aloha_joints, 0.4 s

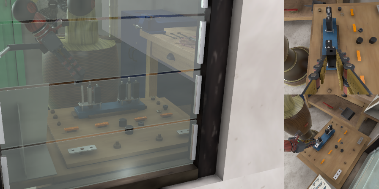R joints 37 17 31 94 33 65 34, 477 -171 197, 3 59 -81, 100 -5 0, 20. Torso joints 257. Base. Camera 1772 -566 596, -83 43 -34, 45 89 2
[0.654, 0.293, 0.542, 1.636, 0.569, 1.129, 0.596, 0.15, 0.257, 0.000, 0.000, 0.000]

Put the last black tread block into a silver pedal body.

[0.737, 0.426, 0.541, 1.558, 0.678, 1.361, 0.474, 0.00, 0.257, 0.000, 0.000, 0.000]
